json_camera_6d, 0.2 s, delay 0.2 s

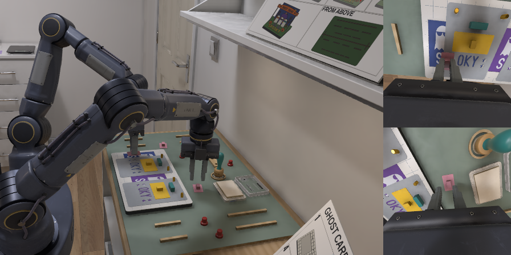R 18 148 1131, -7 92 38, 100 5 5, 23. L -195 75 1256, -7 92 39, 31 39 -87, 11. Base. Camera 626, 7 -92 -39
{"right": {"position": [0.018, 0.148, 1.131], "rotation": [-0.029, -0.387, 0.922, 0.997, 0.054, 0.054], "gripper": 0.023}, "left": {"position": [-0.195, 0.075, 1.256], "rotation": [0.949, -0.062, 0.310, 0.309, 0.395, -0.865], "gripper": 0.011}, "base": [0.000, 0.000, 0.000]}

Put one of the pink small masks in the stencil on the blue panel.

{"right": {"position": [0.022, 0.152, 1.134], "rotation": [-0.119, -0.392, 0.912, 0.990, 0.019, 0.138], "gripper": 0.023}, "left": {"position": [-0.201, 0.089, 1.251], "rotation": [0.950, -0.059, 0.306, 0.304, 0.394, -0.867], "gripper": 0.007}, "base": [0.000, 0.000, 0.000]}
